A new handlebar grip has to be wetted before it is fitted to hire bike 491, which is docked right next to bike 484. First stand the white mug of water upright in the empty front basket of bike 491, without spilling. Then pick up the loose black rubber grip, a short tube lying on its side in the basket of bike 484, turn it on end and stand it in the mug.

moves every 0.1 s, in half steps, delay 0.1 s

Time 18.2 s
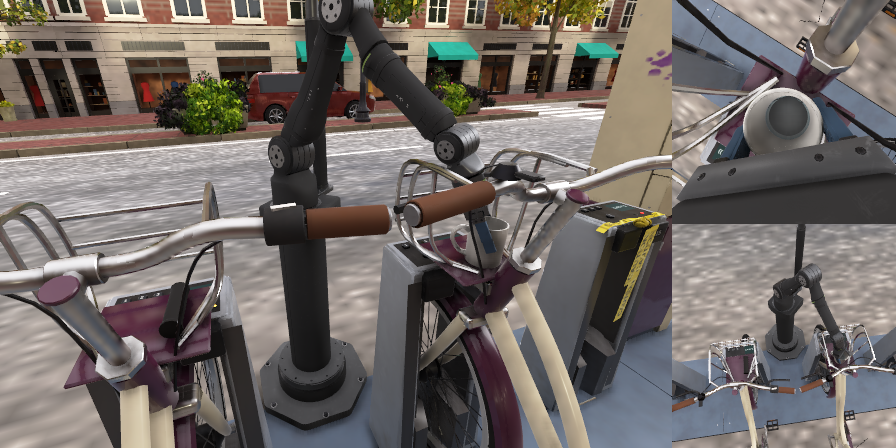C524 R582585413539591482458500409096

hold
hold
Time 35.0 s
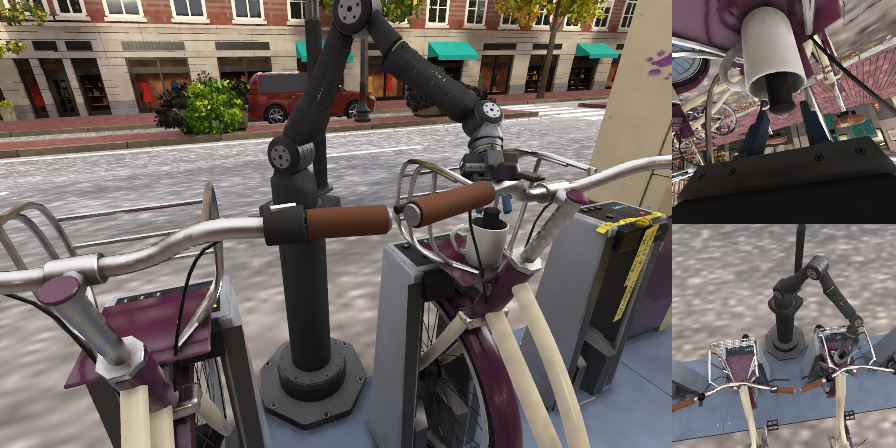C524 R579562411493571430599500490045

R501416504
R502406511500500500512
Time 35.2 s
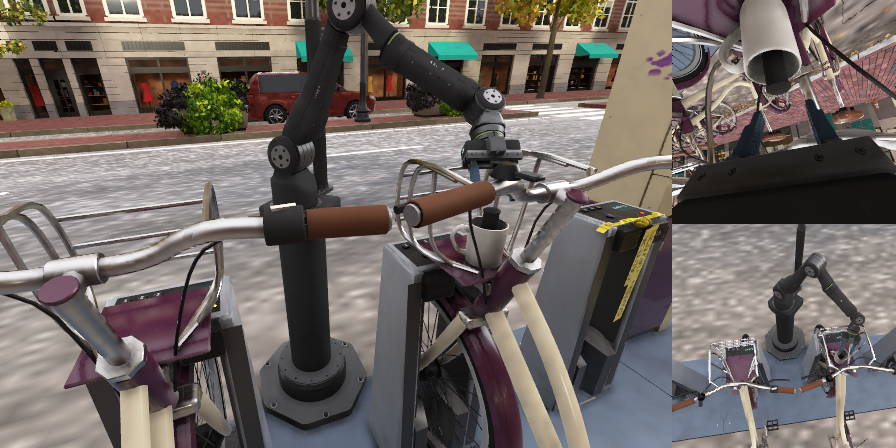C524 R579554411493572430599500490059

R501398516
R500402518500500500511
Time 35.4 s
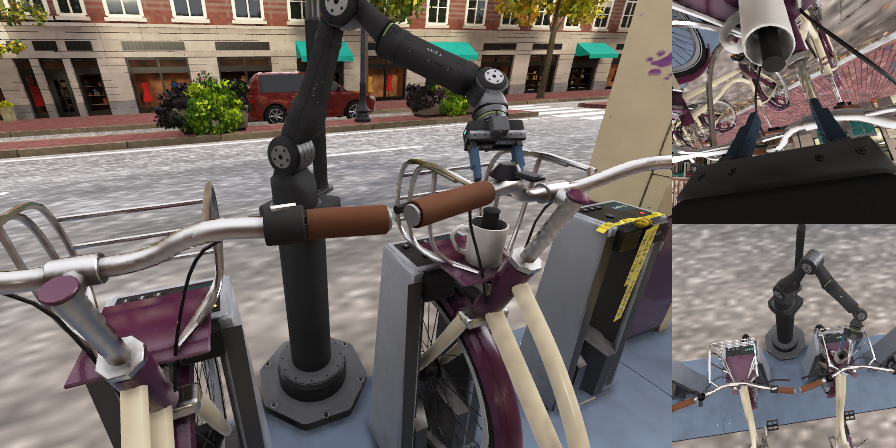C524 R579543413493572431599500490071

R502406519
R503418517500500500506
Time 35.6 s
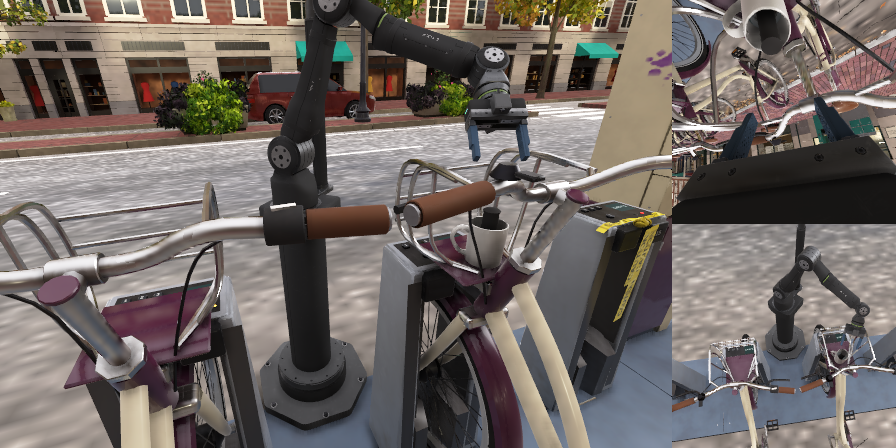C524 R580533415493572431600500490082

R501436515
R500462508
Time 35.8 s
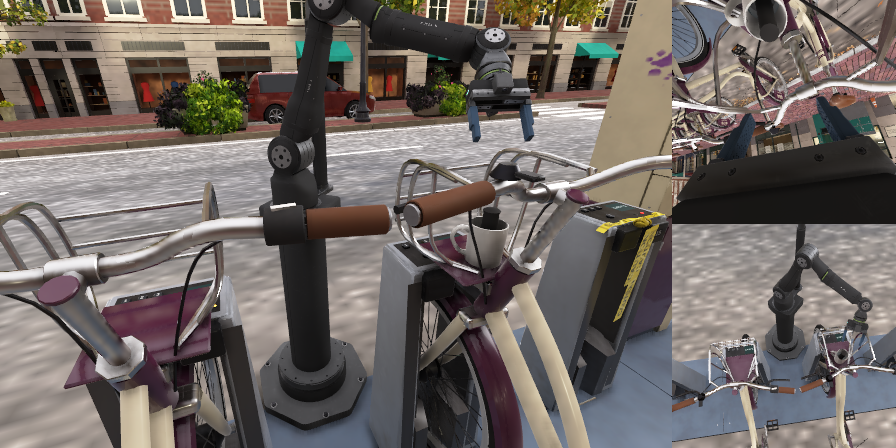C524 R580526417493572431600500490088

R501482504
hold
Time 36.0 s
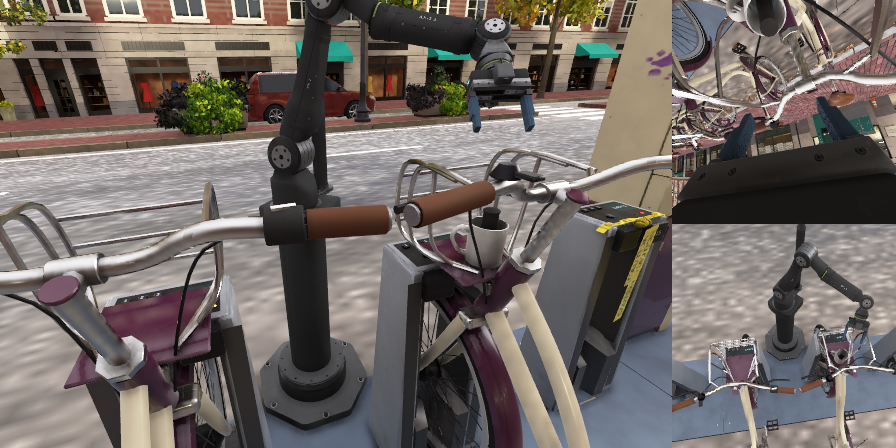C524 R580523417493572431600500490088

hold
hold
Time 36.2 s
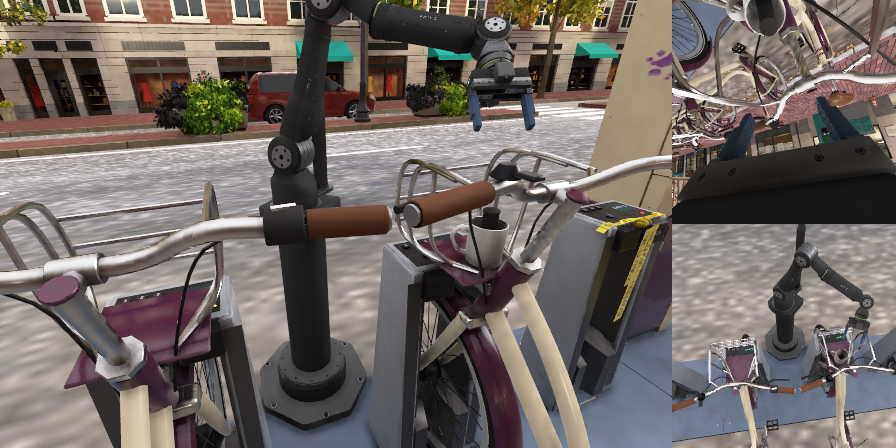C524 R580524417493572431600500490088

hold
hold
